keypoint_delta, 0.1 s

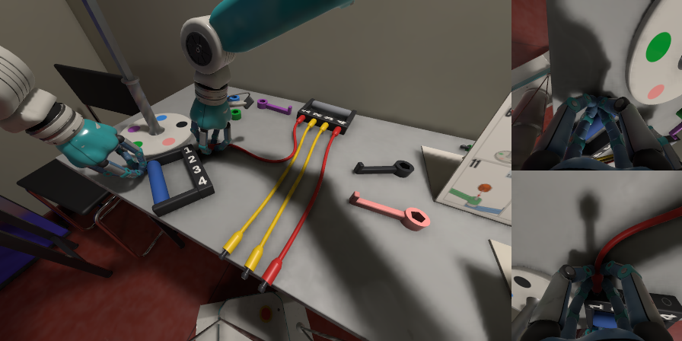R -111 276 333, -20 98 4, -25 -1 -97, 15, tips 0 -11 122, 13 0 122, 0 17 122, -16 0 122. L -259 275 250, 25 94 21, -51 -6 86, 0, tips 0 7 123, 8 0 123, 0 -6 124, -8 0 123. Base. Head -8 48. Camera 295, 0 74 67, 100 0 0

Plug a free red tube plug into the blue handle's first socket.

R496500498496499485503499514t500519488i473500482m500473484r526500484 L504499503500501499500501499t500496498i496500498m500506496r505500498 B500500500 E501500
